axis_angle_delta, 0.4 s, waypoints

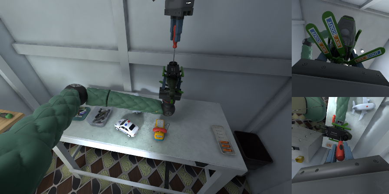R 671 -16 568, -1 -6 -100, 86 50 -4, 22. L 650 -28 399, 0 1 100, -1 100 -1, 57. Base. Head 9 39. Camera 147 15 684, 76 13 -64, 16 -99 0

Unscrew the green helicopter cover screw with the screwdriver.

right position: 0.1 -0.1 -0.1; rotation: 0.11 -0.40 -0.91 0.7; gripper: 0.0
left position: 0.1 -0.1 0.0; rotation: 0.77 0.64 -0.03 0.1; gripper: 4.7
base: 0.0 0.0 0.0
